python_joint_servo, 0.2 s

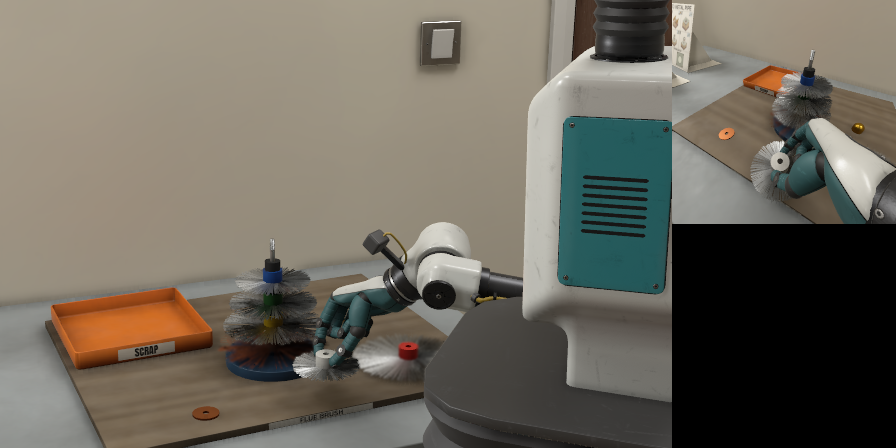R joints -19 29 123 13 -53 65, 408 -300 845, 31 43 -85, 81 -58 0, 13, tips 15 28 124, 15 67 125, 7 44 67, -10 41 60, -21 40 54. Torso joints 358. Base. Camera -97 1001 1468, 34 -89 -29, -93 -36 0
arm.servo_j([-0.323, 0.501, 2.146, 0.221, -0.933, 1.142])
arm.gripper.move(0.013)
arm.move_thumb(0.015, 0.028, 0.124)
arm.move_index(0.015, 0.067, 0.125)
arm.move_middle(0.007, 0.044, 0.067)
arm.move_ring(-0.010, 0.041, 0.060)
arm.move_little(-0.021, 0.040, 0.054)
torso.move(0.358)
base.move(0.000, 0.000, 0.000)

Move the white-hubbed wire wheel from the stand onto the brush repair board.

arm.servo_j([-0.329, 0.420, 2.060, 0.196, -0.852, 1.069])
arm.gripper.move(0.000)
arm.move_thumb(0.016, 0.032, 0.123)
arm.move_index(0.016, 0.063, 0.124)
arm.move_middle(0.007, 0.044, 0.068)
